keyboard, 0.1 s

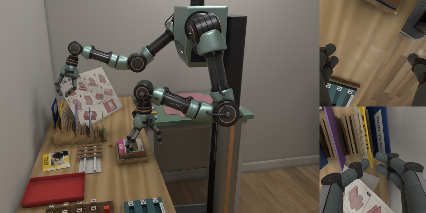R -489 436 1455, -27 93 -26, -95 -30 -9, 10, tips 0 -14 146, 12 13 147, -12 13 146. L -64 546 1079, -1 100 1, 85 0 53, 118, tips 0 68 145, 12 -67 146, -12 -67 147. Base. Camera 668, 0 33 94, 100 1 0

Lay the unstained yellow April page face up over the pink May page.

R> a1 w1 x1 L> x1
